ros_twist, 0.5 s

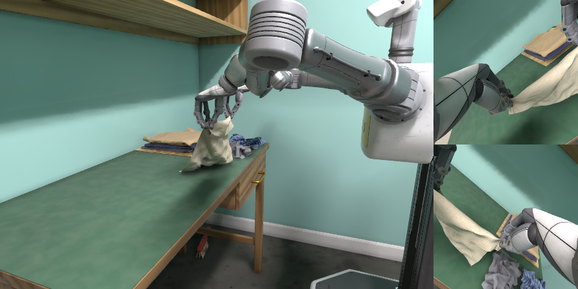R 621 -17 999, 15 2 -99, 98 16 15, 0, tips 18 47 134, 24 60 134, 7 54 136, -11 52 131. L 617 201 1000, 16 -1 -99, -99 7 -16, 0, tips 16 -38 134, 25 -50 134, 6 -50 135, -11 -52 131. Base. Camera 194 1063 1171, 40 -88 -25, -91 -41 -1

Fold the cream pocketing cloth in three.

right_twist: {linear: {x: 0.022, y: 0.018, z: 0.138}, angular: {x: 0.04, y: -0.26, z: -0.03}}
right_gripper: {position: 0.000}
right_thumb: {thumb_x: 0.000, thumb_y: 0.000, thumb_z: 0.000}
right_index: {index_x: 0.000, index_y: 0.000, index_z: 0.000}
right_middle: {middle_x: 0.000, middle_y: 0.000, middle_z: 0.000}
right_ring: {ring_x: 0.000, ring_y: 0.000, ring_z: 0.000}
left_twist: {linear: {x: 0.021, y: 0.022, z: 0.137}, angular: {x: -0.02, y: -0.25, z: 0.03}}
left_gripper: {position: 0.000}
left_thumb: {thumb_x: 0.000, thumb_y: 0.000, thumb_z: 0.000}
left_index: {index_x: 0.000, index_y: 0.000, index_z: 0.000}
left_middle: {middle_x: 0.000, middle_y: 0.000, middle_z: 0.000}
left_ring: {ring_x: 0.000, ring_y: 0.000, ring_z: 0.000}
cmd_vel: {linear: {x: 0.000, y: 0.000}, angular: {z: 0.000}}
